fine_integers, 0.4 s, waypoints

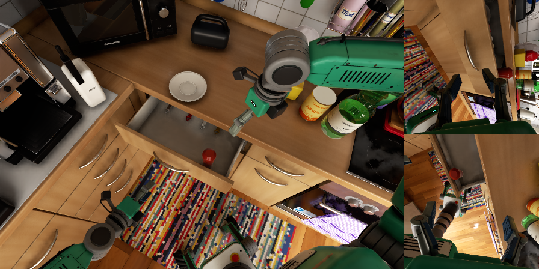R 433 -186 383, 0 0 -100, 0 -100 0, 116. L 489 136 120, 40 -77 -50, 16 -49 86, 45. Base. Camera 275 103 872, 35 -28 -89, -53 -85 5
43289,-18558,38258,31412,-1,60,11600,48872,13562,11980,20770,4147,3368,4468,0,0,0

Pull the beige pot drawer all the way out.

43289,-18590,38239,31410,-1,55,11600,50792,10654,7140,18426,4611,3880,4170,-4,15,2
